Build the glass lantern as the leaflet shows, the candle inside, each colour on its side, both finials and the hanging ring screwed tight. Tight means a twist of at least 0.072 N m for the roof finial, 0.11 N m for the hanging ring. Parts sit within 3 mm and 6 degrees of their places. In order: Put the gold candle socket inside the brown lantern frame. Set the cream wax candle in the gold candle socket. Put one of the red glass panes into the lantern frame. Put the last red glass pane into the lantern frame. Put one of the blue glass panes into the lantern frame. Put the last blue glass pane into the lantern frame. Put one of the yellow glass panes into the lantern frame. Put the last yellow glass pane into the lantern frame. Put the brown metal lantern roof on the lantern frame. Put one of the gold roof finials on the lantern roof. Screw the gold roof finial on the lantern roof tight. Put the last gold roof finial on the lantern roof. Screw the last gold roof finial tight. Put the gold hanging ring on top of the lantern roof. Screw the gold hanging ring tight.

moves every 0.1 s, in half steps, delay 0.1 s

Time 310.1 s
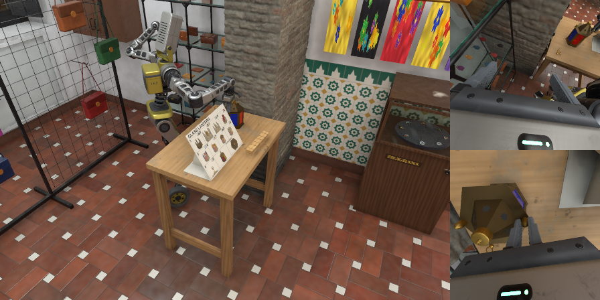C536 R509770728500600500460500409014e458722677 L407706883576563485474509404110e314720880

R500500500500608500500
R500500500500608500500
R500500500500610500500
R500500500500610500500e501494498
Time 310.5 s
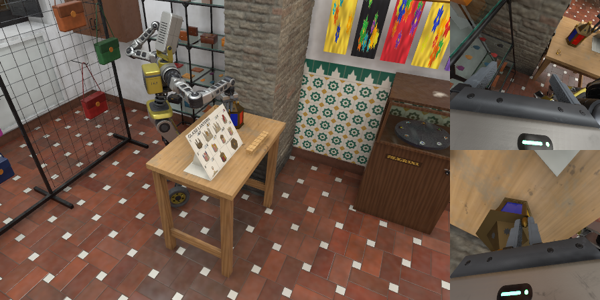C536 R509770728500600500402500479014e458722677 L407706883576563485474509404110e314720880

R499500502500608500500
R500500500500602500500
R500500500500564500500
hold
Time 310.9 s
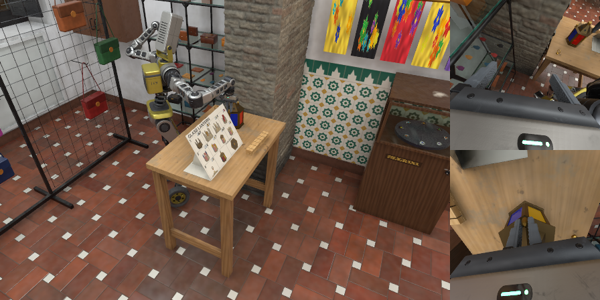C536 R509770728500600500410500543014e459722677 L407706883576563485474509404110e314719880

hold
hold
R500500500500500500515
R500500500500500500506
hold
